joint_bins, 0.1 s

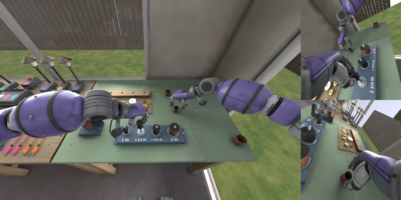R joints 85 50 -80 89 90 -45 -30, 528 -162 52, 0 0 -100, 50 86 0, 42, tips 15 18 124, 24 75 125, 6 76 125, -10 40 66. L joints 82 51 -77 134 49 -63 34, 376 49 123, 0 0 -100, -64 77 0, 25, tips 15 -28 124, 24 -67 125, 6 -67 125, -10 -43 56. Torso joints 463. Base. Head 0 48. Camera 150 0 529, 67 0 -74, 0 -100 0

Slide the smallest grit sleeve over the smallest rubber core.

128 128 128 128 128 128 128 112 128 128 128 128 128 128 128 128 128 128 128 128 127 128 128 128 127 128 128 27 128 128 128 128 128 128 128 128 128 128 128 128 128 128 128 128 128 128
